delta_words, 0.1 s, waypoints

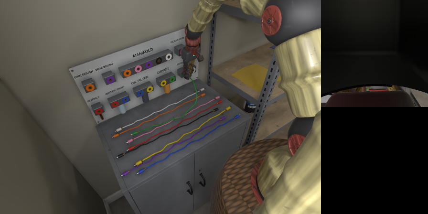R 91 632 929, -9 98 15, 85 0 52, 12. Base. Camera 781, -8 68 73, 99 11 0

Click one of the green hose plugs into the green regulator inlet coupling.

R left 1 away 3 tipaway 1 cw 1 close 12 B500500500
